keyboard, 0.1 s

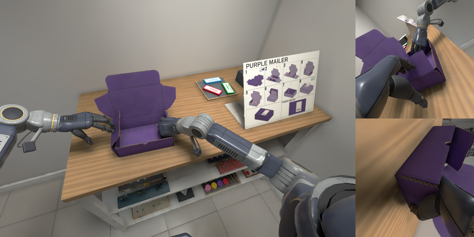R -39 549 472, -6 63 77, -98 12 -18, 5, tips 13 39 122, 21 59 125, 4 59 124, -12 58 121, -28 59 110. L -297 475 362, 33 94 14, -86 35 -37, 83, tips 15 -2 126, 21 -98 126, 4 -103 125, -12 -101 121, -28 -99 105. Base. Head -13 46. Camera 571, 0 72 69, 100 0 0

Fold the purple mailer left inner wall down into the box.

R> x5 L> d7 f1 w4 i1 e1 x18 thumb 0 -2 0
